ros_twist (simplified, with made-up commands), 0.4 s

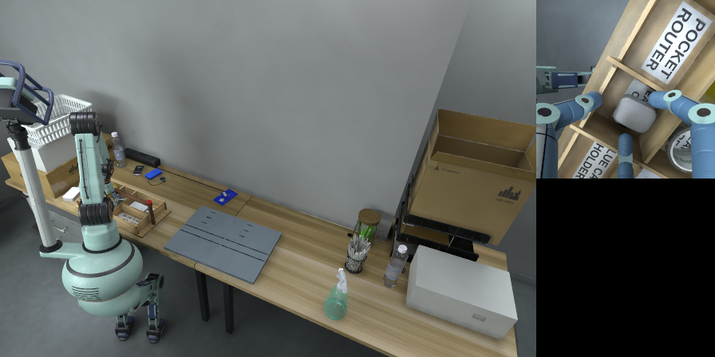R 243 137 79, -7 17 -98, 92 -37 -13, 60, tips 0 -38 147, 33 19 147, -33 19 147. Base. Camera -1105 -770 1329, 80 2 -60, 6 -100 4

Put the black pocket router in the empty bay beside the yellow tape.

twist: {linear: {x: -0.047, y: 0.021, z: 0.075}, angular: {x: 0.00, y: 0.00, z: 0.00}}
gripper: {position: 0.059}
thumb: {thumb_x: 0.000, thumb_y: 0.000, thumb_z: 0.000}
index: {index_x: 0.000, index_y: 0.000, index_z: 0.000}
middle: {middle_x: 0.000, middle_y: 0.000, middle_z: 0.000}
cmd_vel: {linear: {x: 0.000, y: 0.000}, angular: {z: 0.000}}
